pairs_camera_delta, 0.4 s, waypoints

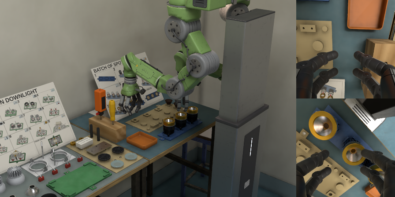R 166 35 2138, -2 92 39, 6 39 -92, 57, tips 19 -37 146, 18 36 146, -18 36 146, -18 -37 146. L -85 60 2100, -1 92 39, -66 29 -69, 28, tips 18 22 147, 18 -22 146, -18 -22 146, -18 22 147. Base. Camera 995, 0 -92 -39

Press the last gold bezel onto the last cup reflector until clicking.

R: position x=-3 y=-57 z=+87 rotation rx=-0.1 ry=+5.2 rz=+1.9 grip=+2 thumb thumb_x=+0 thumb_y=-1 thumb_z=+0 index index_x=+0 index_y=+1 index_z=+0 middle middle_x=+0 middle_y=+1 middle_z=+0 ring ring_x=+0 ring_y=-1 ring_z=+0 | L: position x=+1 y=+0 z=+0 rotation rx=-0.1 ry=+0.0 rz=+0.0 grip=+1 thumb thumb_x=+0 thumb_y=-1 thumb_z=-1 index index_x=+0 index_y=+0 index_z=+0 middle middle_x=+0 middle_y=+0 middle_z=+0 ring ring_x=+0 ring_y=+0 ring_z=+0 | base forward=+0 left=+0 turn_left=+0.0
